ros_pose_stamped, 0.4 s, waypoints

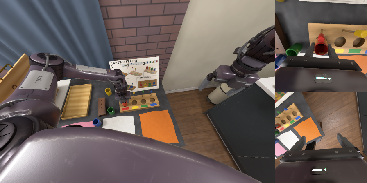R 438 -265 406, 0 0 -100, 0 -100 0, 110. L 430 207 78, 0 0 -100, 36 -93 0, 44. Base. Camera 125 17 751, 53 14 -84, 25 -97 0
right_pose: {position: {x: 0.4377, y: -0.2653, z: 0.4056}, orientation: {x: -1.000, y: 0.000, z: 0.001, w: 0.001}}
right_gripper: {position: 0.1100}
left_pose: {position: {x: 0.4299, y: 0.2075, z: 0.0777}, orientation: {x: -0.983, y: -0.181, z: 0.001, w: 0.001}}
left_gripper: {position: 0.0444}
base: {forward: 0.0000, left: 0.0000, turn_left: 0.000}

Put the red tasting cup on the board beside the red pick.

right_pose: {position: {x: 0.4375, y: -0.2653, z: 0.4057}, orientation: {x: -1.000, y: 0.000, z: 0.000, w: 0.001}}
left_pose: {position: {x: 0.4302, y: 0.2073, z: 0.0698}, orientation: {x: -0.983, y: -0.181, z: 0.001, w: 0.001}}
left_gripper: {position: 0.0396}
